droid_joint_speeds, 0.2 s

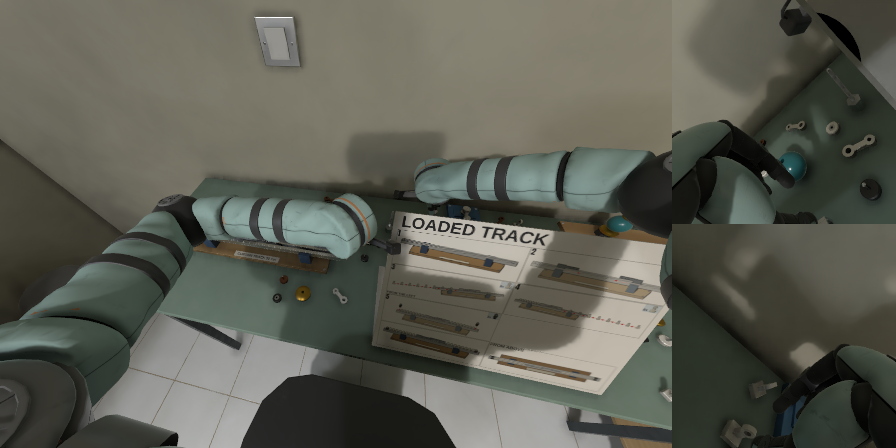R joints 103 36 -111 77 85 -76 113, 637 -156 57, -6 -20 -98, 95 -33 1, 13, tips 13 21 105, 13 57 105, 5 37 62. L joints 72 38 -62 123 86 -134 143, 458 51 116, 1 0 -100, -99 -12 -1, 14, tips 13 -21 104, 13 -58 105, 6 -37 62. Torso joints 204. Base. Head 11 41. Camera 166 17 539, 61 15 -78, 20 -98 -3

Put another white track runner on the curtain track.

[-0.14, 0.01, -0.03, 0.03, -0.30, 0.18, 0.00, 0.94, 0.000, 0.015, 0.000, 0.000, -0.010, 0.000, 0.000, 0.000, 0.000, 0.00, 0.00, 0.00, 0.00, 0.00, 0.00, 0.00, 0.83, 0.000, 0.000, 0.000, 0.000, 0.000, 0.000, 0.000, 0.000, 0.000, 0.000, 0.000, 0.000, 0.00, 0.00, 0.00]
